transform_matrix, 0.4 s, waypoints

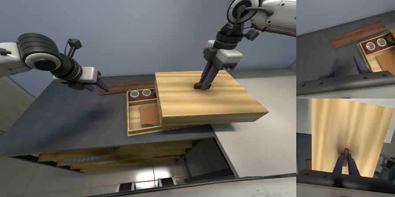R 468 -287 182, -1 0 -100, -100 5 1, 17. L 524 194 151, 49 -6 -87, -13 -99 0, 62. Base. Camera 149 -7 472, 67 -6 -74, -9 -100 0
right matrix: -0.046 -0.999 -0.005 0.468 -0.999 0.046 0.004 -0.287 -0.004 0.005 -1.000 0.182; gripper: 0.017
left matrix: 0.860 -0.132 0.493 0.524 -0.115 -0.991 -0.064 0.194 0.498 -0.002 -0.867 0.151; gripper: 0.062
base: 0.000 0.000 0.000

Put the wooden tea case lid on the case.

right matrix: 0.065 -0.998 0.001 0.493 -0.998 -0.065 0.005 -0.125 -0.004 -0.002 -1.000 0.171; gripper: 0.009
left matrix: 0.861 -0.130 0.492 0.524 -0.114 -0.992 -0.062 0.194 0.496 -0.003 -0.868 0.151
